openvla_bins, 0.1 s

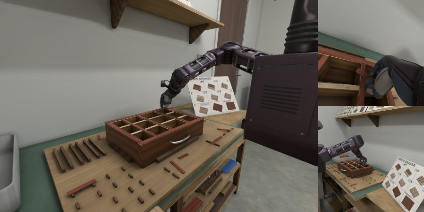R 20 17 747, -20 96 18, -33 -24 91, 3, tips 15 27 91, 15 47 92, 5 38 53, -9 36 47, -18 35 43. Base. Camera 322, 0 -97 -25

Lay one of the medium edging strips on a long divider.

120 132 117 128 109 124 2 128 128 128 128 128 128 128 128 128 128 128 128 128 128 128 128 128 128
